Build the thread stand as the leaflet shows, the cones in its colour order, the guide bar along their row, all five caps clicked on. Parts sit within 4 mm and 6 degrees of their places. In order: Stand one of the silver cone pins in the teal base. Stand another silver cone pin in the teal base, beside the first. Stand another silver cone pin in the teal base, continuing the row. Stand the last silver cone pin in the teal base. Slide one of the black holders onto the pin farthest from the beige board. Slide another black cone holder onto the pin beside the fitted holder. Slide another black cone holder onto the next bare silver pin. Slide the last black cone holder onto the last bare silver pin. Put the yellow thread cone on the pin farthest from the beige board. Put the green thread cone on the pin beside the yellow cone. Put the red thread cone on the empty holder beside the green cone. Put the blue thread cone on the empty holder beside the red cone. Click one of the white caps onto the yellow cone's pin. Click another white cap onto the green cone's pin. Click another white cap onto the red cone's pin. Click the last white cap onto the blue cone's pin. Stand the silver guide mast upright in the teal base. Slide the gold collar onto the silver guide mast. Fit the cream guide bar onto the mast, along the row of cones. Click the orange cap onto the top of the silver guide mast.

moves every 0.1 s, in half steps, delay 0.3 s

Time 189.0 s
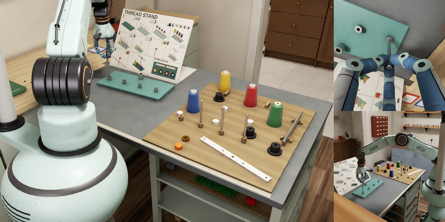C531 R431637598499600502422498563003t500490645i508504646m492504646e436545515

R500506500
R500508500
R500510500
R500500500
hold
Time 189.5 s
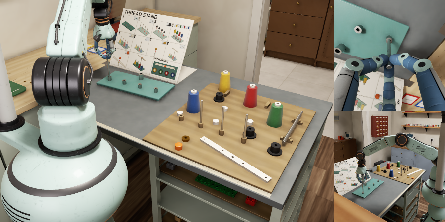C531 R431638598499600502422498563003t500490645i508504646m492504646e436545516

hold
hold
Rm511494494
hold
R500498500
R500492500
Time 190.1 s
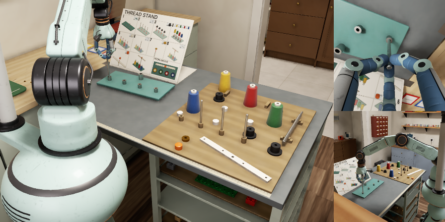C531 R431638598499600502422498563003t500491645i508505645m492504646e436545516

R499486504
R500486516
R501490521
hold
hold
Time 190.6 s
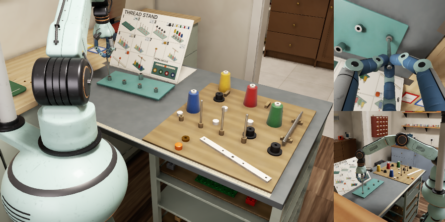C531 R431636599499600502422498563003t500491645i508505646m492505646e436545515

R500500500
hold
R500500500
R499502496
R500506492502500500500
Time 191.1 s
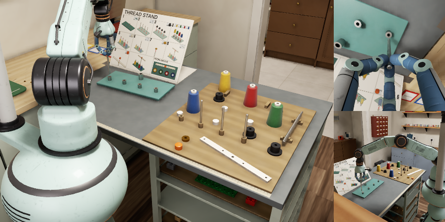C531 R431635601499600502422498563003t500491645i508505646m492505646e436548517

R500506490
R500506490502500500500
R500506492502500500500
R499504494
hold
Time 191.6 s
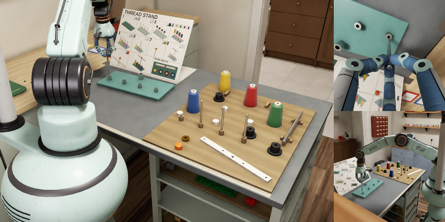C531 R431636599499600503422497563003t500491645i508505646m492505646e436546516

R500502498
R500504500
R500504500
R500506500
R500508500
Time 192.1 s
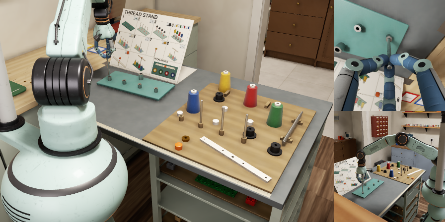C531 R431637598499600504422497563003t500491645i508505646m492505646e436544515

R500508500
R500508500
R500508500
R500508498t500508496i490495495m511493493
R500508498
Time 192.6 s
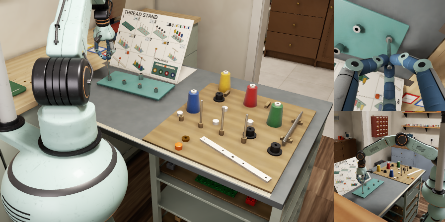C531 R431639598499600504422497563003t500491645i508505646m492505646e436545515

R500508500
R500508502
hold
R500502500
hold
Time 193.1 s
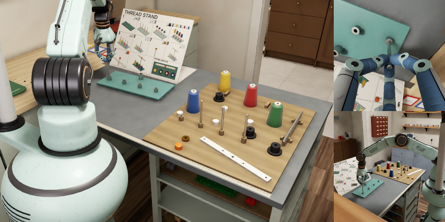C531 R431642598499600503422497563003t500490645i508505646m492505646e436546516

hold
R500498500t500507496i491495495m509494494
Rt500503499i496498498m504497498
R500496500t500499500i501500500m499500500
R500492498t500497500i503501500m498502500
R511472488t500496500i504502500m496502500
R524454475t500490500i510506500m491506500
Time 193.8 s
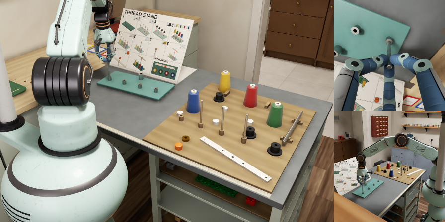C531 R431642598499600503422497563004t500490645i508505646m491505646e436546516

R551450448i508505500m492505500
R577456426t500494501
R590468415
R594478409
R592486409496500499500
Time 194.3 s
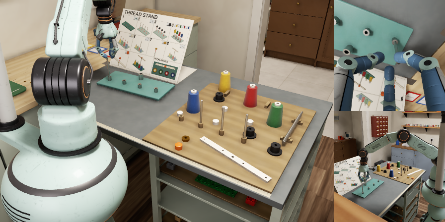C531 R437634592499600504422497563022t500481646i517509646m484510646e440536510

R592490409
R594494409
R594496409
R591500411497500497500
R591502411
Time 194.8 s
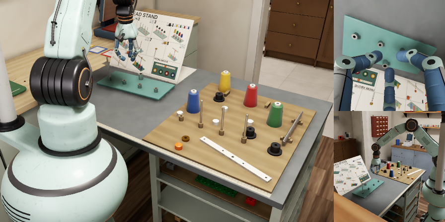C531 R463628568499600504422497563027t500478647i519511646m481511646e451518494

R594504409496502499500
R594504409
R594506409496500499500
R594510409
R593512411
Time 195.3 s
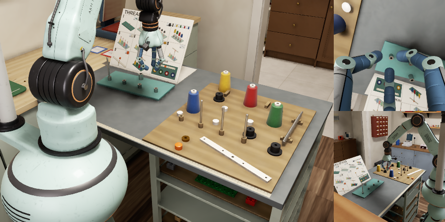C531 R488628543499600503423498563027t500479647i519511646m481511646e461510480

R594512409497500497500
R594516409
R588520416
R572524431
R553526451
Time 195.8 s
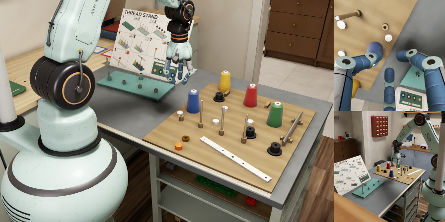C531 R514630517499600501423499563027t500479647i519511646m481511646e471509470

R528518476
hold
R500500500
hold
R500504500t500505500i497498501m503498501
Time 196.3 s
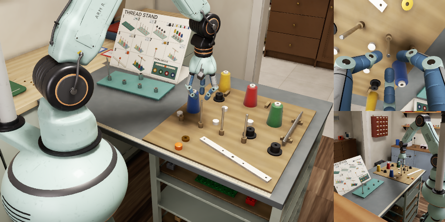C531 R531636501500600501423499563027t500479647i519511646m481511646e481512466

R500520502
R500536502t500505500i496498500m504498500
R501536502t500505500i495497500m505497500
R500528500t500505500i495497500m505497500
R500514500t500505500i495497500m505497500
